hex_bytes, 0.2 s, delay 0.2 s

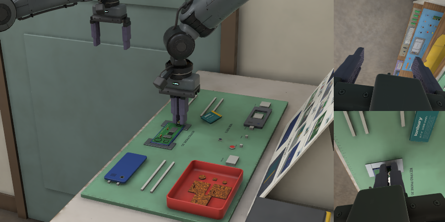R 23 627 1263, 0 100 0, 93 0 -38, 9. L -182 535 1612, 0 100 0, 93 0 -37, 94. Base. Camera 661, -1 43 90, 100 2 0

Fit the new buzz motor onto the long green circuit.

80280181C800800800ECB800800800800800800000800800800
